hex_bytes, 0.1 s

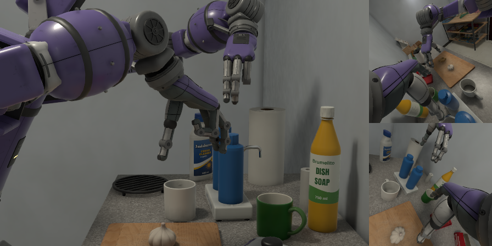R 13 178 766, 0 100 0, 85 0 52, 96, tips 15 -12 123, 23 106 124, 6 106 125, -10 40 66. L 103 103 960, -3 100 -3, 17 4 99, 96, tips 15 12 123, 23 -106 124, 6 -106 125, -10 -40 66. Base. Camera 371, 0 17 99, 100 1 0

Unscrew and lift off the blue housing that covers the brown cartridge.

8008008008008008000008008008008008008008008008008008008008037D47FC7D47EB81E000800800800800800800800800800800800800800800800
